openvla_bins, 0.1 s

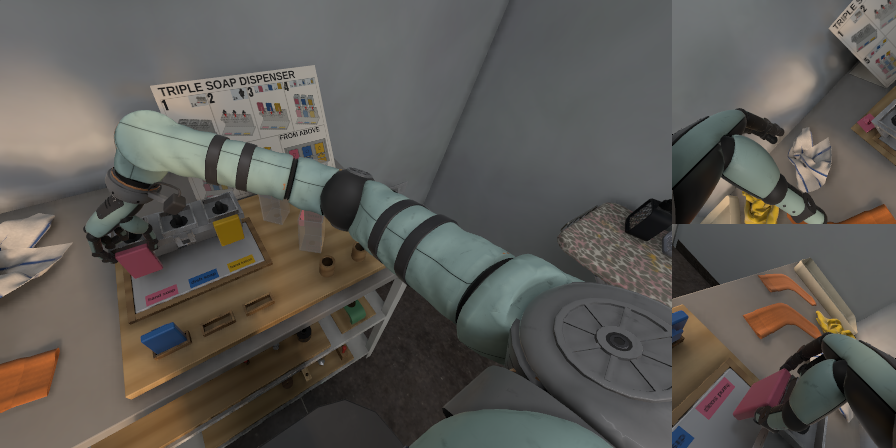R -343 47 451, -8 66 74, -85 34 -40, 29, tips 13 11 104, 13 68 105, 5 38 53. L -458 -52 180, -7 67 74, 51 66 -55, 81, tips 13 10 103, 18 -89 104, 3 -90 105. Base. Head -31 41. Camera 1369, 7 -67 -74

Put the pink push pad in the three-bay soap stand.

128 127 127 128 128 128 99 128 126 128 128 130 128 128 128 128 128 128 128 128 128 128 255 128 128 128 128 128 128 128 128 128 128 128 128 128 128
